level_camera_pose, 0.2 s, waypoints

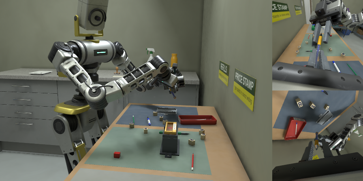R 165 226 1198, 33 61 72, -73 -31 61, 26. L 184 249 1240, -20 27 -94, -94 20 26, 11. Base. Camera 1262, 0 20 98, 100 0 0
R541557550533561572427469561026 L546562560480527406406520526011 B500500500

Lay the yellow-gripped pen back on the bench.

R539551544533561572427469560026 L546563561480527406406520526000
